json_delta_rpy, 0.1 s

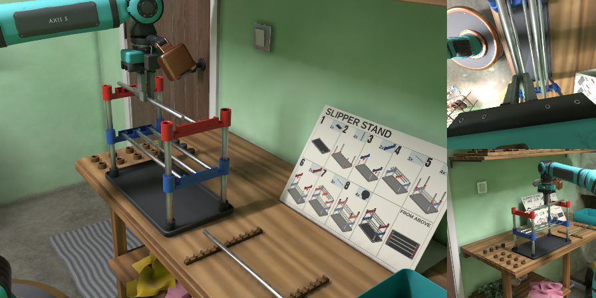R 520 69 313, 0 0 -100, 93 37 0, 11. Base. Camera 428 -1048 671, 23 88 -41, 97 -25 2

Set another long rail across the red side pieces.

{"arm": {"position": {"x": -0.2, "y": 0.2, "z": -2.0}, "grip": 0.00}}
